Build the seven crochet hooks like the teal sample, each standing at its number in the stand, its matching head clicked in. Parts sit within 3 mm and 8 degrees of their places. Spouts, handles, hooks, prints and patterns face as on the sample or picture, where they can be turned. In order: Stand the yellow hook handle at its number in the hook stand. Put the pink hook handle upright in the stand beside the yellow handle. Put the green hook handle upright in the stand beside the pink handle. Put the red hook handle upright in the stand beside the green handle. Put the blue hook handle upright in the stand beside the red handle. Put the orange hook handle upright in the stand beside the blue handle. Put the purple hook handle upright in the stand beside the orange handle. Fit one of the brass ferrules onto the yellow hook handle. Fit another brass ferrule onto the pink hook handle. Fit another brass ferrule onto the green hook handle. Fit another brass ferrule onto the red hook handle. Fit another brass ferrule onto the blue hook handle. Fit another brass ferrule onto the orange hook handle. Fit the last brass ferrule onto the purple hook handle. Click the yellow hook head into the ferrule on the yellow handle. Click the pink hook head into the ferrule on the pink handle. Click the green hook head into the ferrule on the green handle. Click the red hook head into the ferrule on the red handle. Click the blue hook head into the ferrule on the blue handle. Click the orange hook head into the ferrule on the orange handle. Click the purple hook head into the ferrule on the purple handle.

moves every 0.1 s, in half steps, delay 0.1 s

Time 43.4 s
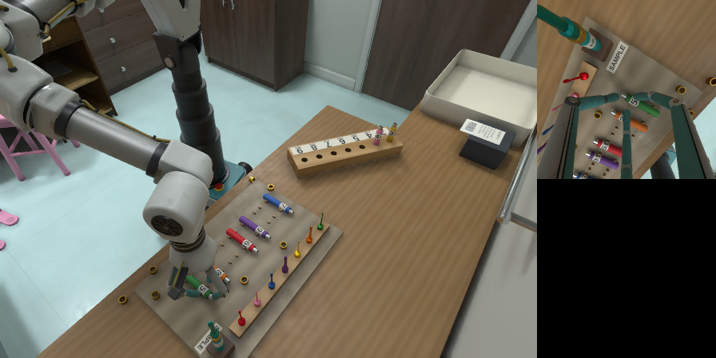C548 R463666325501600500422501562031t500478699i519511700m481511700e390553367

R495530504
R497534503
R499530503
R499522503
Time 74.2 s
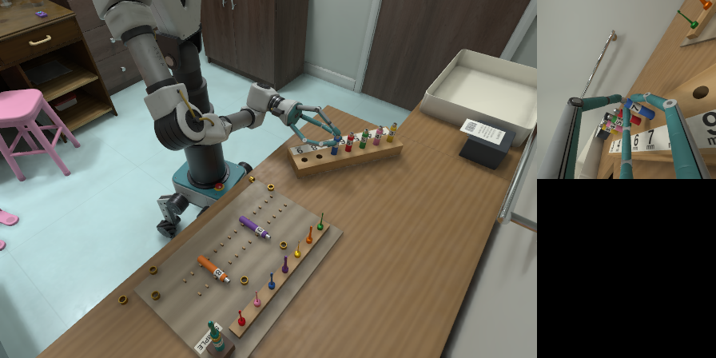C548 R545652433577507436495600504018t500483699i513508702m487508702e443621408

hold
R501500502
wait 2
R499498503
Rt500494500i506503500m494503500
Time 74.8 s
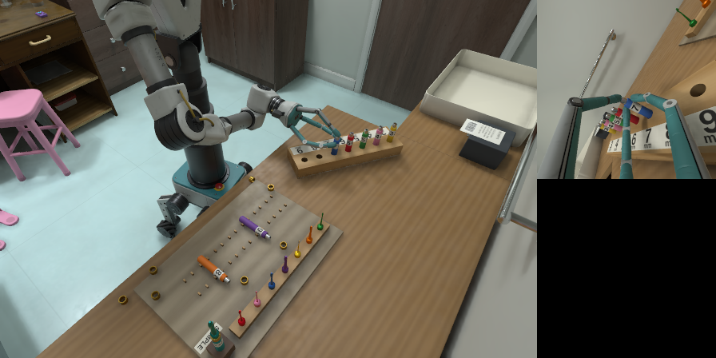C548 R545654433577507436494600504018t500483699i513508702m487508702e443621409

Ri505503500m495503500
Rt500495499i505503499m495503499
Rt500498500i503502499m497502499
Rt500500501i501501499m499501499
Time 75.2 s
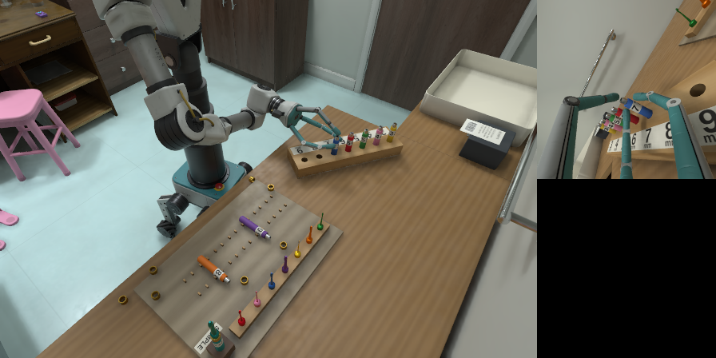C548 R545654433577507436494600504030t500477699i518511701m482510701e443621409

Rt500501501i500500499
Rm500500499
hold
hold
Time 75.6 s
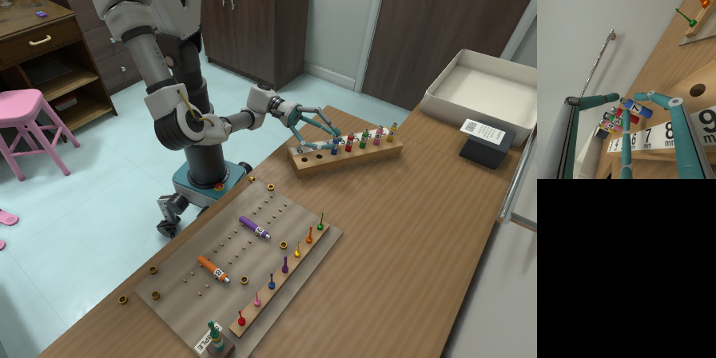C548 R545654433577507436494600504030t500478700i519511700m481511700e443621409

hold
R493494509
R482488515503500501500
R462482518506500504500
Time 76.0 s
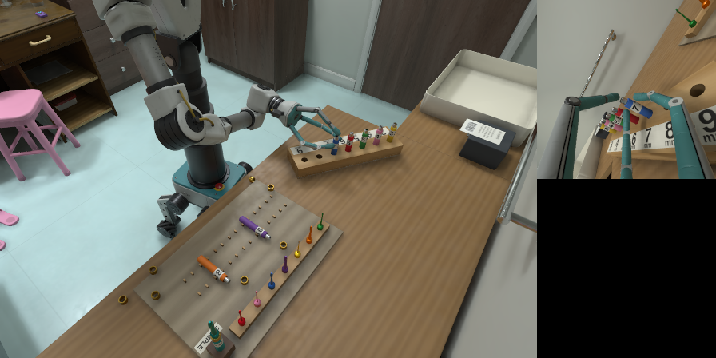C548 R545653434577507436494600504031t500478700i519511700m481511700e443621409

R443480508510500511500
R429484475516500520500e445478443
R420492438521500528500e425458417
R421496406525500533500e410438399
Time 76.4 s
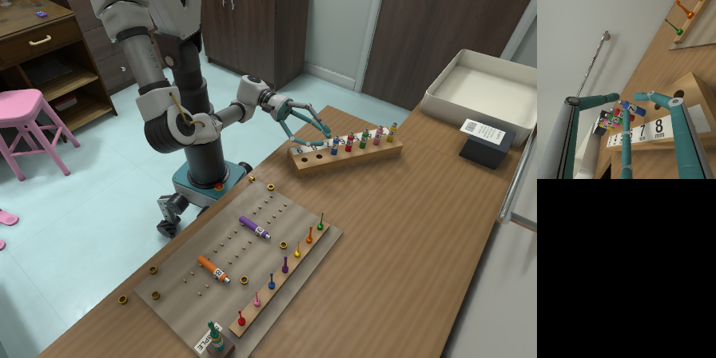C548 R536652433576517437487599511031t500478700i519511700m481511700e438621405

R422502392528500535500e397424395
R424502387530500534500e393412401
R427504388530500536500e393400405
R428504386530500536500e392388414
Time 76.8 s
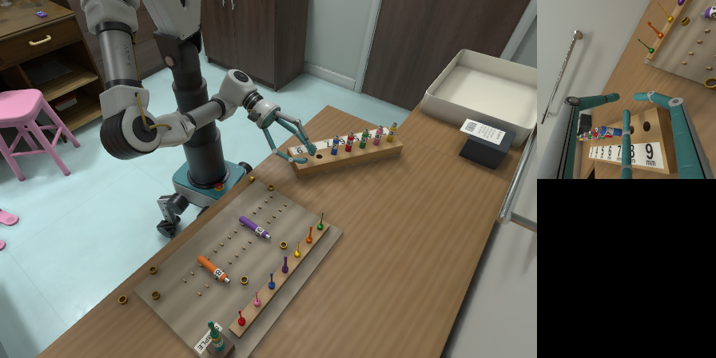C548 R523654415570541442468591526031t500478700i519511700m481511700e422610388

R430504385528500536500e393380424
R430506385530500536500
R428506386530500536500
R428506386530502536500
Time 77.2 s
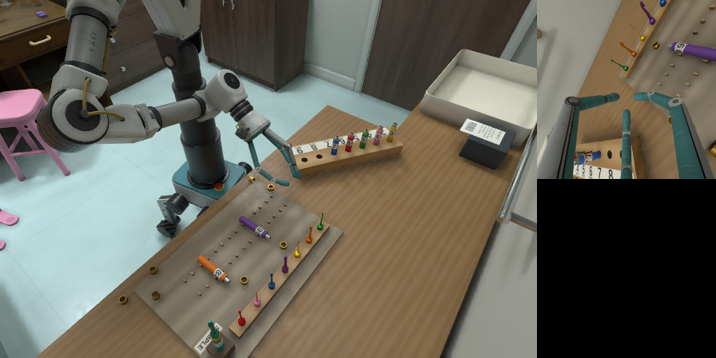C548 R512657398561561450452579538031t500478700i519511700m481511700e405591375

R430504385530500536500
R430506385530500536500
R431506383530500536500
R429508383530500536500
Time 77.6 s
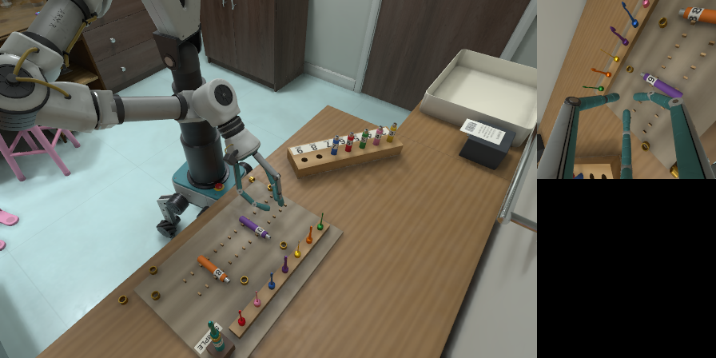C548 R498660377544582464436557551031t500478700i519511700m481511700e390572370

R431508383530500536500
R432508384530500536500
R432510384530500536500
R433510388530500536500
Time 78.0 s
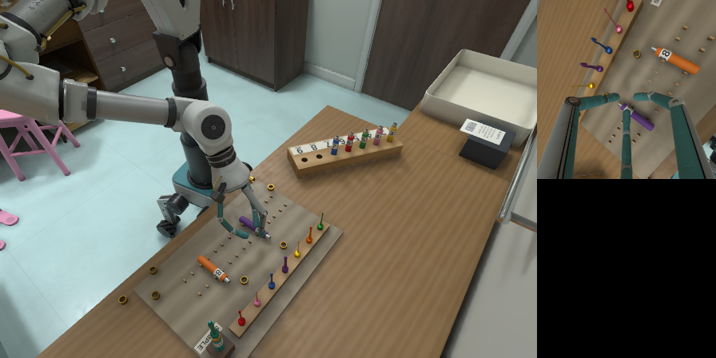C548 R486663358526594478426534559031t500478700i519511700m481511700e382561369

R435510394530500534500
R445508409526500531500
R456506427522500524500
R469504450515500518500
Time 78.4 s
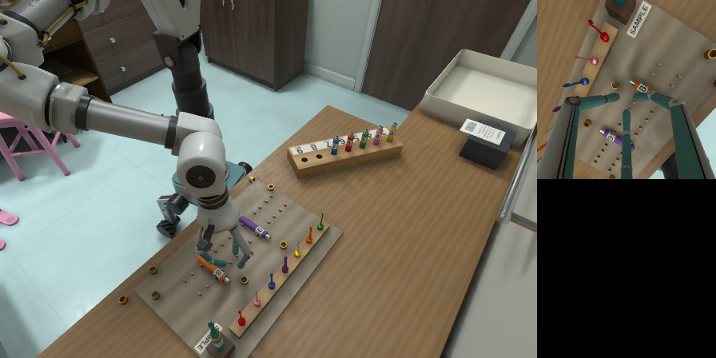C548 R475665341507600494422509562031t500478700i519511700m481511700e385560368

R477500468509500512500e528502494
R487498483505500507500
hold
hold
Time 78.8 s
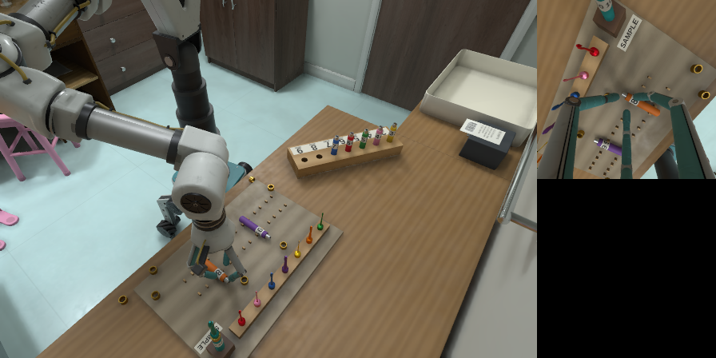C548 R471666335501600500422501562031t500478700i519511700m481511700e390561368

hold
hold
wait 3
R498508505
R498518505
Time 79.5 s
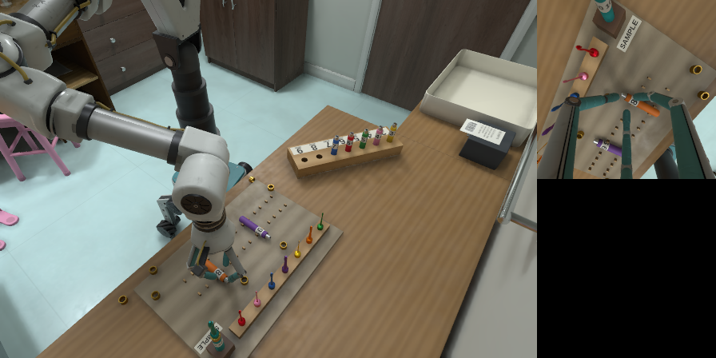C548 R471666335500600500422500562031t500478700i519511700m481511700e390560367

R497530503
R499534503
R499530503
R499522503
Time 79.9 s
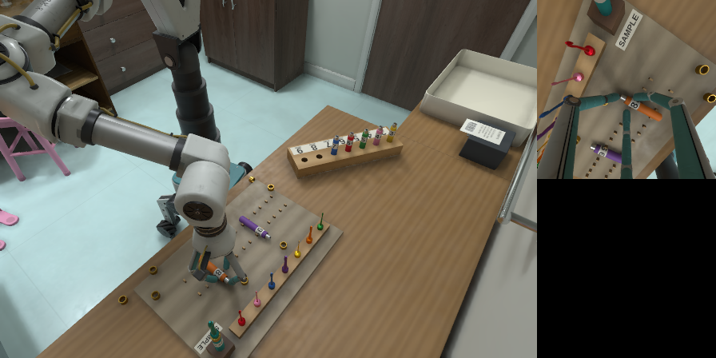C548 R471671335500600500422500562031t500478700i519511700m481511700e391562367

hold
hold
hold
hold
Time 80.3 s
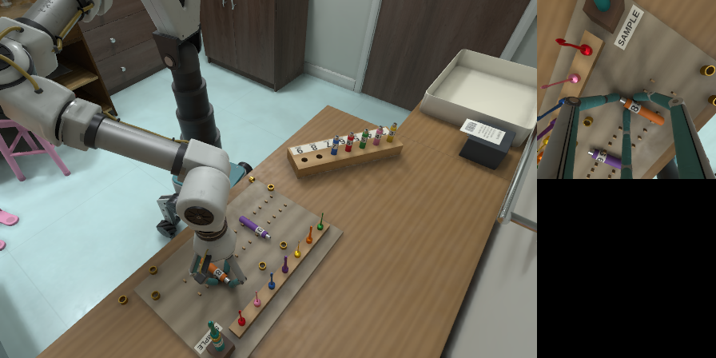C548 R471674335500600500422500562031t500478700i519511700m481511700e392563367

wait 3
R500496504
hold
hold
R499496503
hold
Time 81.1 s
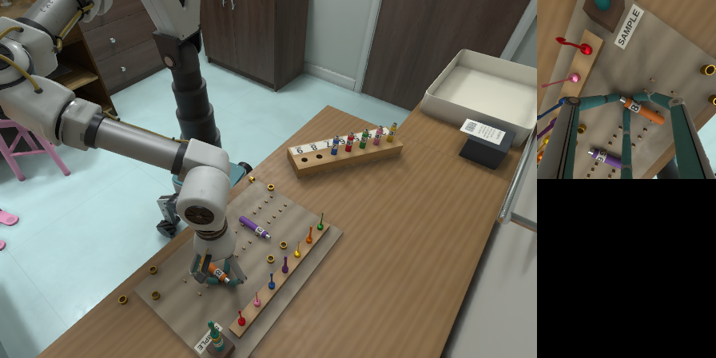C548 R471674335500600500422500562031t500478700i519511700m481511700e392563367

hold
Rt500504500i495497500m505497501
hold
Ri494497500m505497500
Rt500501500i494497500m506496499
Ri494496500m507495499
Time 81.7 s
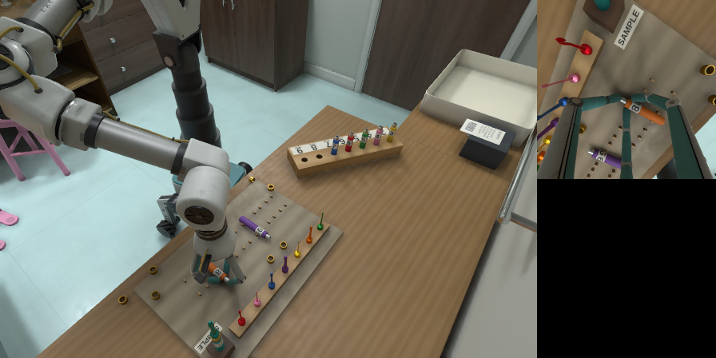C548 R471673335500600500422500562022t500481700i514508700m485509700e392563367

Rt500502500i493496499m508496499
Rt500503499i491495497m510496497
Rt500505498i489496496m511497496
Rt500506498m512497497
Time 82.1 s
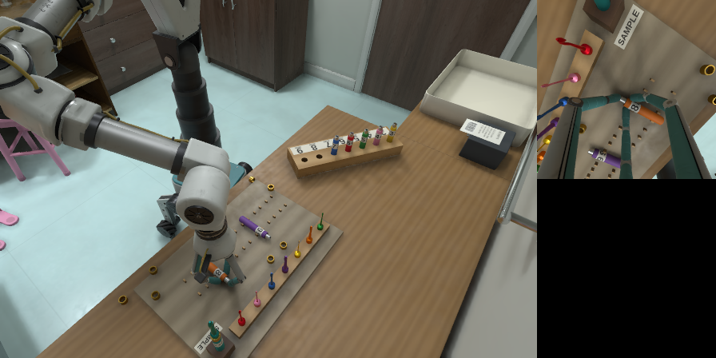C548 R471673335500600500422500562019t500481700i513506701m487506701e392563367

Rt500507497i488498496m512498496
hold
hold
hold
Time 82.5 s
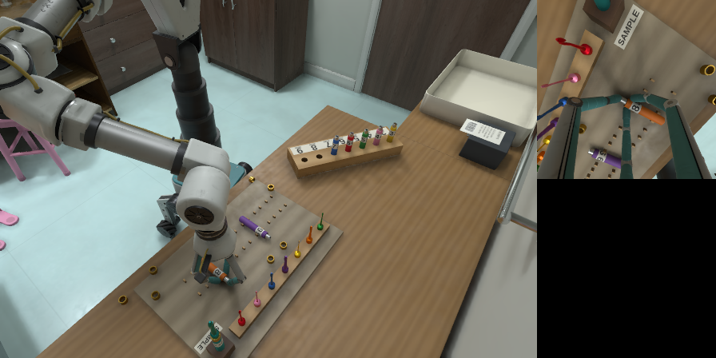C548 R471673335500600500422500562018t500483698i513508701m487508701e392563367

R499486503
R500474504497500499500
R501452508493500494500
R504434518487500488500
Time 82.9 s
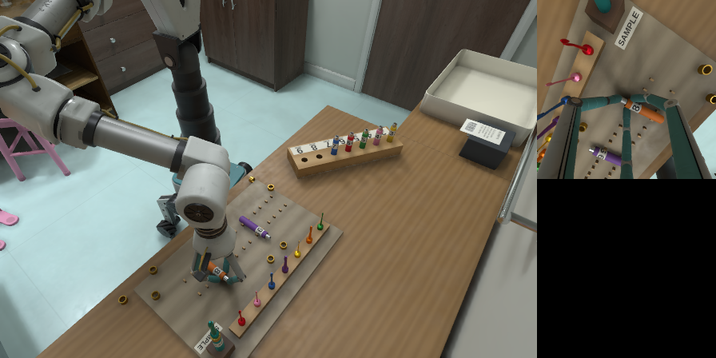C548 R471671335501600500422501562018t500484698i513508701m487508701e391563367

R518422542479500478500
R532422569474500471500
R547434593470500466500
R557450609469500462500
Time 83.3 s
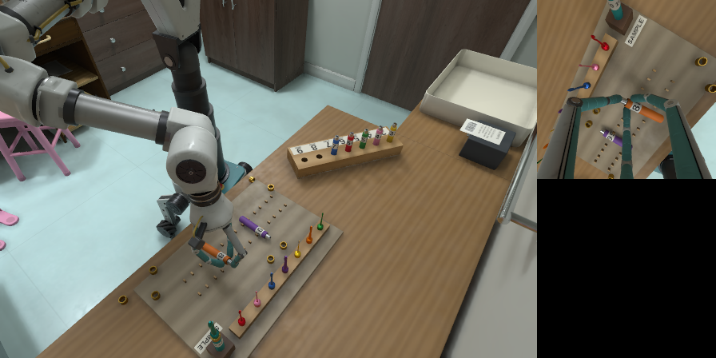C548 R475660341513598488423518561018t500484698i513508701m487508701e382557369

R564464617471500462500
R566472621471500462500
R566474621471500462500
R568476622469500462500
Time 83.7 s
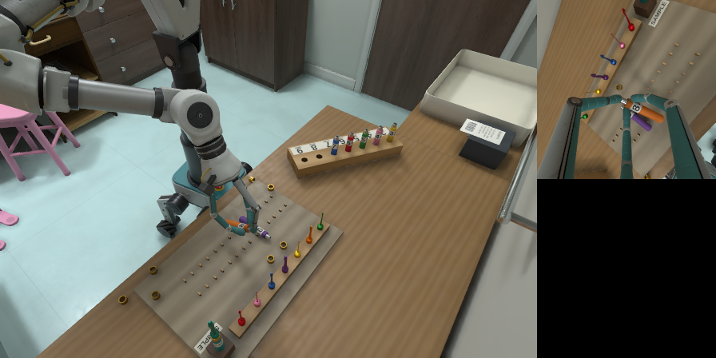C548 R486653359533590471430544556018t500484698i513508701m487508701e377556370

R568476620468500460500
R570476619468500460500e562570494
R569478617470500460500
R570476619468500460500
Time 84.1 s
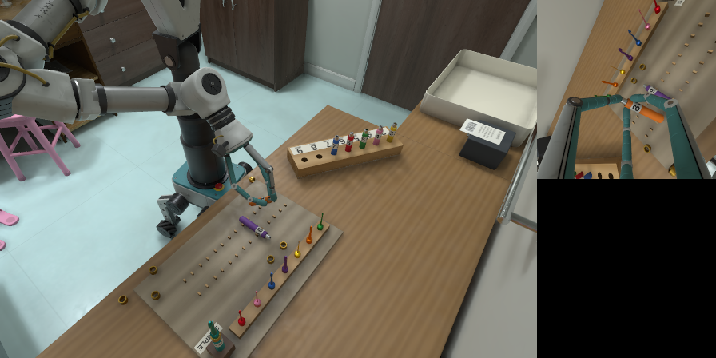C548 R497650375548577458440564548018t500484698i513508701m487508701e384566370

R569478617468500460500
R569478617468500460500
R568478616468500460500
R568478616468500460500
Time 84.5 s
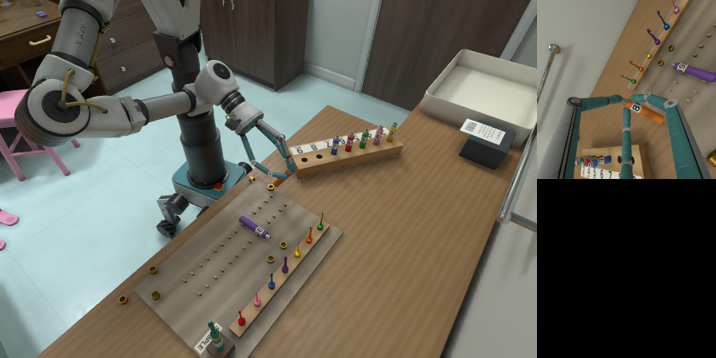C548 R510645395565553445459585533018t500484698i513508701m487508701e400584372

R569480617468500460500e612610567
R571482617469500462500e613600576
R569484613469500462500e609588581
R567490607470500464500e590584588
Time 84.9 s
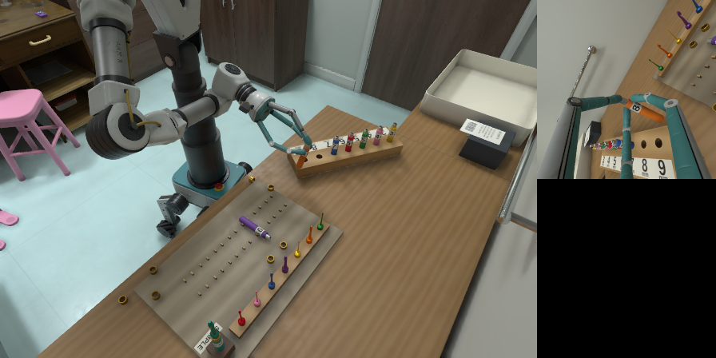C548 R523640414573527438479596517018t500484698i513508701m487508701e419604384

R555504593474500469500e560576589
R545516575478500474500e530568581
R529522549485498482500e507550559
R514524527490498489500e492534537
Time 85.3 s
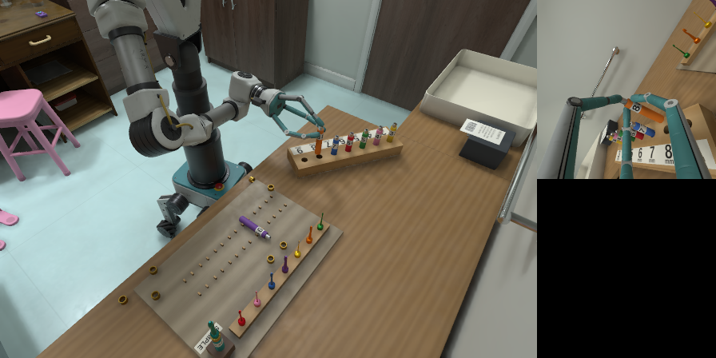C548 R532639428576505435496600503018t500484698i513508701m487508701e432618399

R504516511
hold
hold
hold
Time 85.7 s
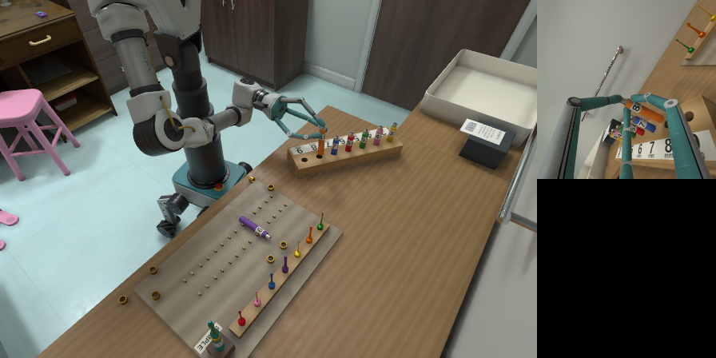C548 R533642430577500436500600500018t500484698i513508701m487508701e431622404

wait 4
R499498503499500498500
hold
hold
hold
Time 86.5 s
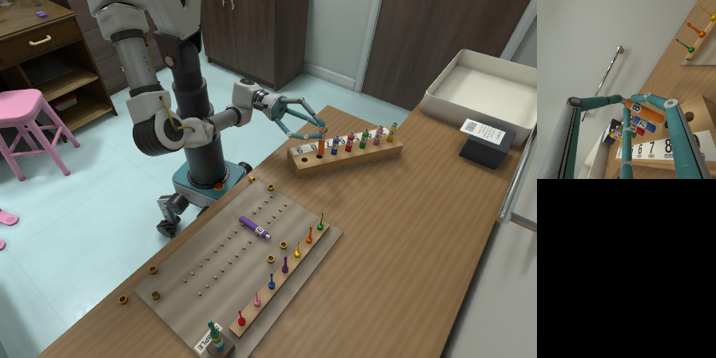C548 R533642430577500436500600500018t500484698i513508701m487508701e431622404

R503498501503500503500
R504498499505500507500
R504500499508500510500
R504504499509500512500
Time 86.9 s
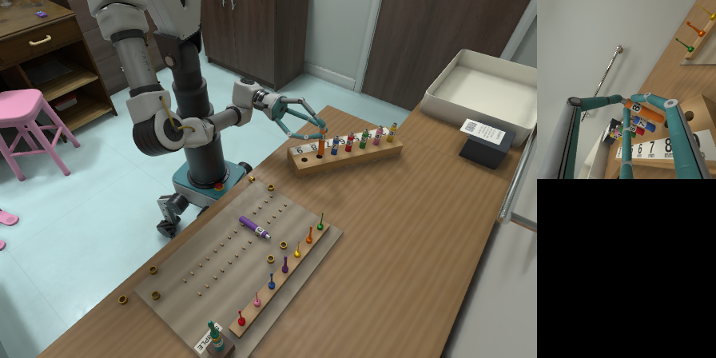C548 R533642430577502436499600501018t500484698i513508701m487508701e431622404

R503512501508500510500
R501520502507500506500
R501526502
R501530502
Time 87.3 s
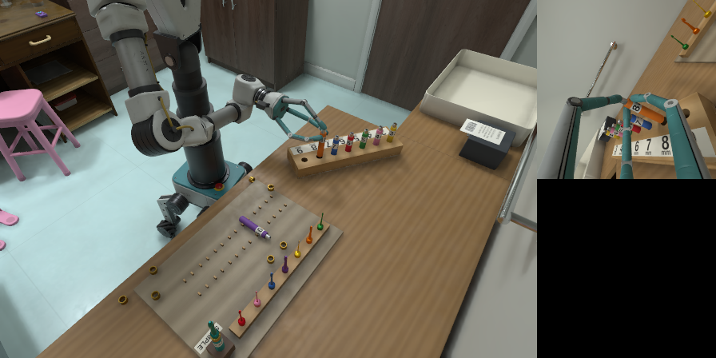C548 R534645430576509436493600506018t500484698i513508701m487508701e430622403

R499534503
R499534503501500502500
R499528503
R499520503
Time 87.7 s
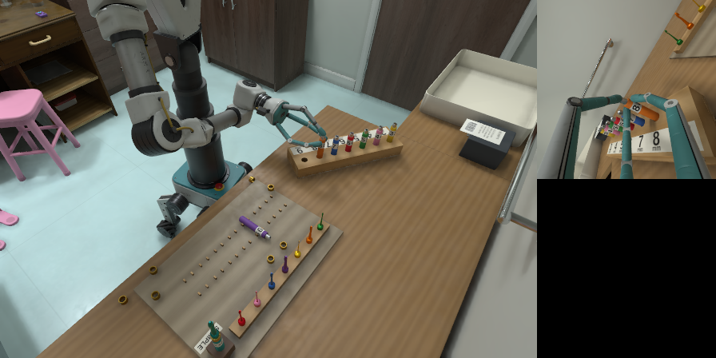C548 R534650430576510436493600506018t500484698i513508701m487508701e430623405

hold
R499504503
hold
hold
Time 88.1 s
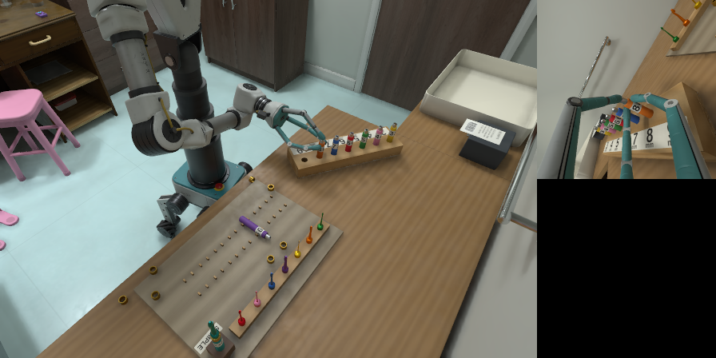C548 R534653430576510436492599507018t500484698i513508701m487508701e429624406

hold
Rt500497500i505503500m495503500
Rt500495500i506503500m494503500
Rt500494500
Rt500497501i503502500m497502500
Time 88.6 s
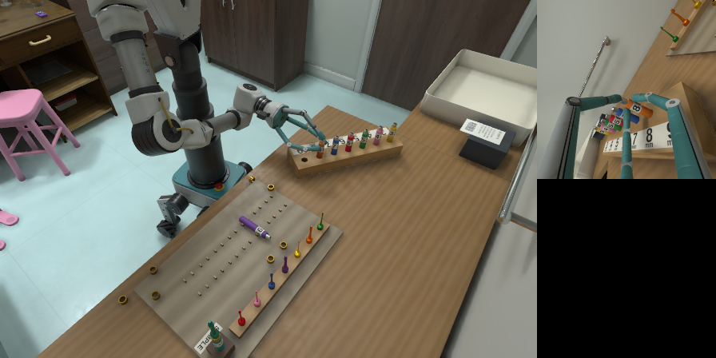C548 R534653430576510436492599507025t500481698i516510701m484510700e429624406

Ri501500499m499500499
hold
hold
hold
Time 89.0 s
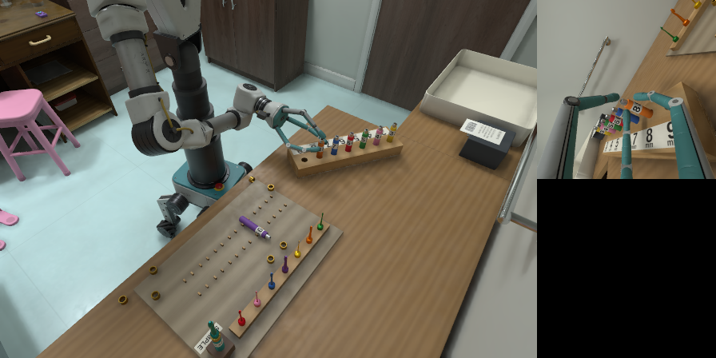C548 R534653430576510436492599507031t500478699i519511700m481511700e429624405

hold
R493494509
R482488515
R466482517504500505500
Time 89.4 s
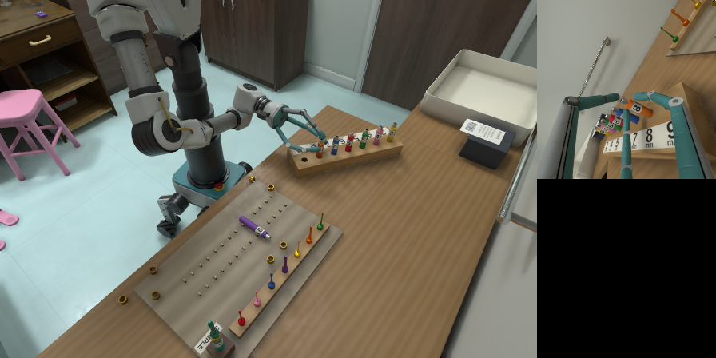C548 R534653430576510436492599507031t500478699i519511700m481511700e429624405

R452480509511500513500
R442486475520500527500e449470448
R439494439531500538500e433448422
R442500411536500544500e422424405
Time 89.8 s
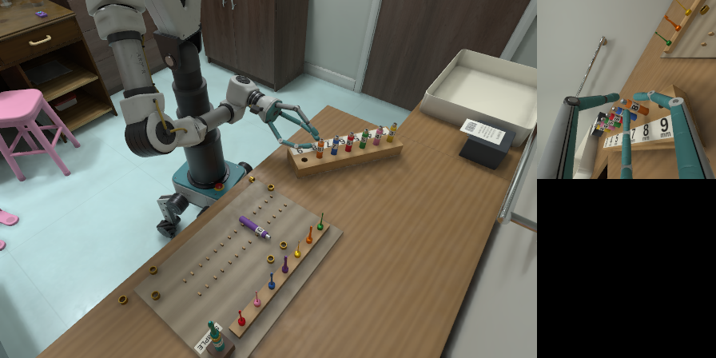C548 R528651431576516437488599510031t500478699i519511700m481511700e425623403

R447504398539500548500
R451506395539500549500
R454508393541500549500
R454510393541500549500
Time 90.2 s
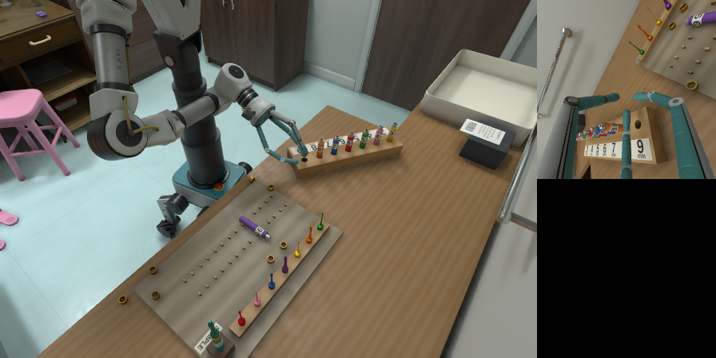C548 R518655415566550444461586532031t500478699i519511700m481511700e412610387

R454512393541500549500
R455512391541500549500
R455512391541500549500
R457512388541500549500
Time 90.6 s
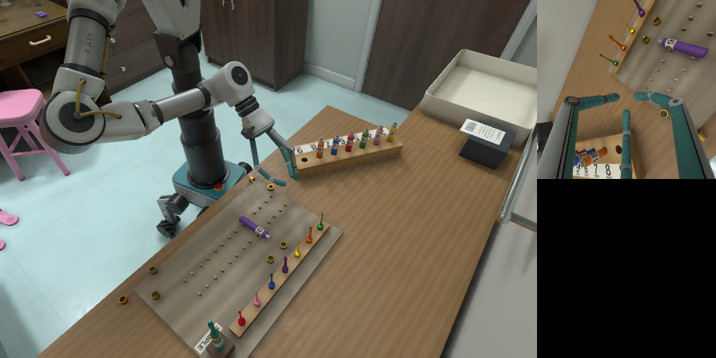C548 R510659397548578459439563549031t500478699i519511700m481511700e402591375

R457512390541500549500
R458514392541500547500
R460514397540500545500
R466512412536500540500
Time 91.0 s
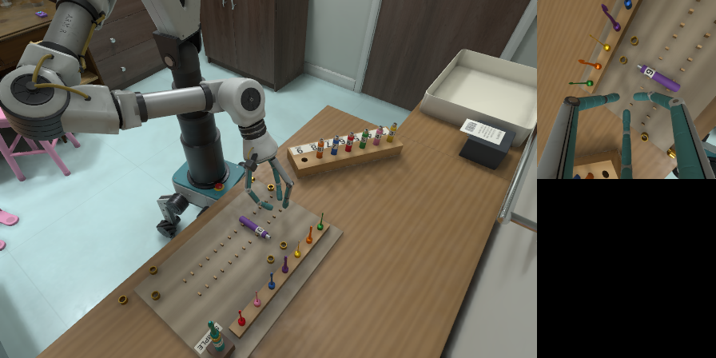C548 R501663379524595479426532559031t500478699i519511700m481511700e398576370

R472510429529500532500
R480506452522500524500
R486504469514500516500
hold
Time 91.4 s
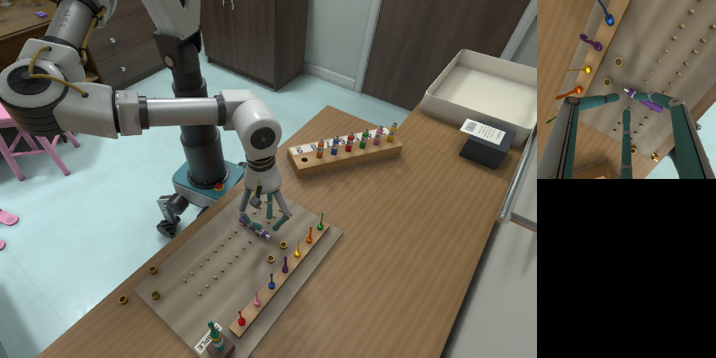C548 R495666366504600497422505562031t500478699i519511700m481511700e402573368

R496498495
hold
hold
hold
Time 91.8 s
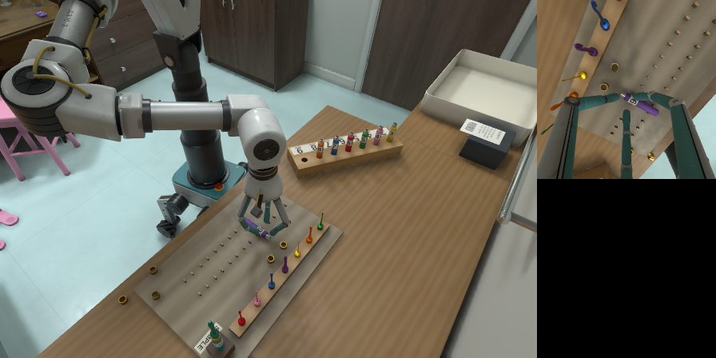C548 R494666364500600500422500562031t500478699i519511700m481511700e404573368

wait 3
R499508503
R501518502
R501530502
R501534502
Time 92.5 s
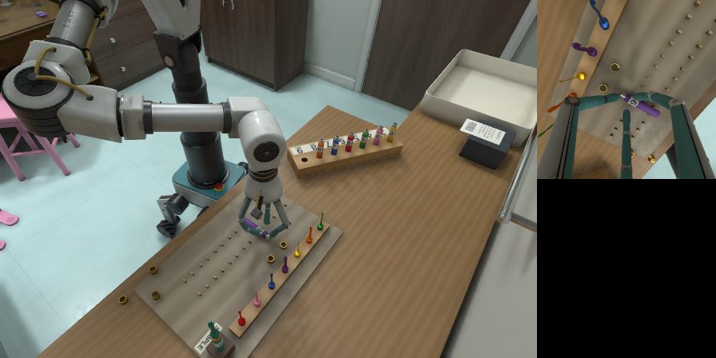C548 R494668364500600500422500562031t500478699i519511700m481511700e404574369

R499530503
R499522503
R499512503
R499504503
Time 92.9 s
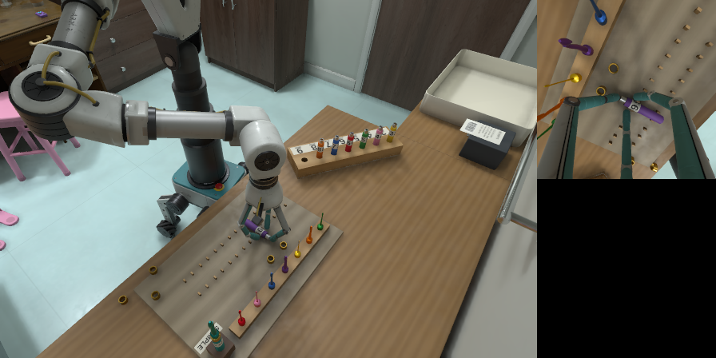C548 R494673364500600500422500563031t500478699i519511700m481511700e405576369

hold
hold
Rt500504501i495497501m505497501
hold
Rt500503500i494497500m506497500
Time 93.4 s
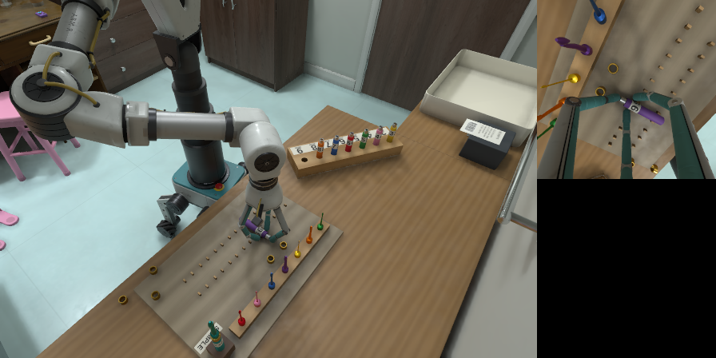C548 R494674364500600500422500562025t500480700i517509700m484510700e405577369

Ri494497499m506496499
Ri492496498m507496498
Rt500502500i491495498m508495498
Rt500503500i490496497m509496498
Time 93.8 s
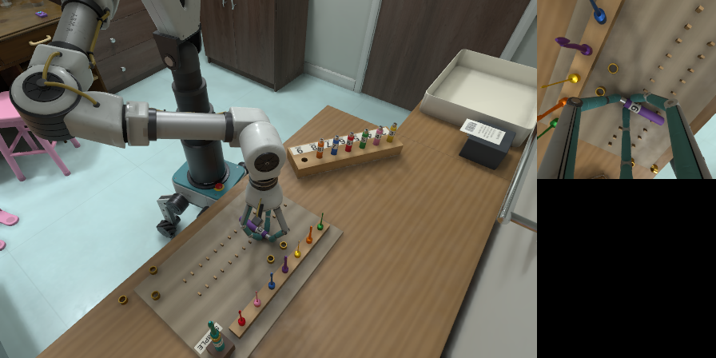C548 R494674364500600500422500562020t500481700i513507701m486507700e405577369

Rt500505499i489496496m511497497
Rt500506498i488497496m512498496
Rt500507498i488498497
hold
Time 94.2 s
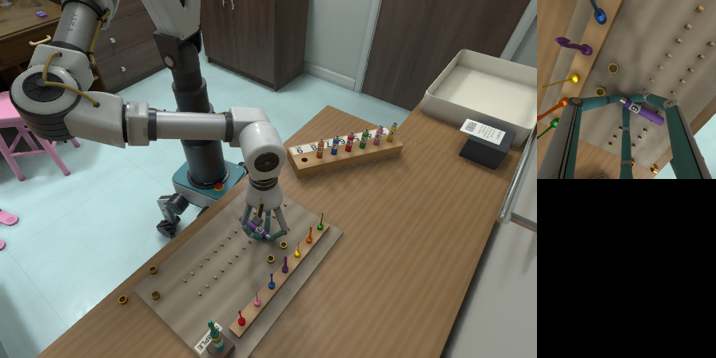C548 R494674364500600500422500562018t500482700i513507701m487507701e405577369

hold
R499486503
R500474504497500499500e494484496
R500458513492500490500
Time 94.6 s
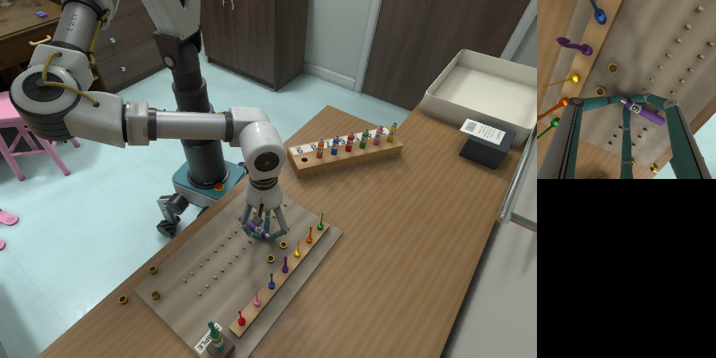C548 R494673364500600500422500562018t500484699i513508701m487508701e405576369

R503448526482500481500
R510442552474500469500
R519442576464500460500
R527446597461500452500
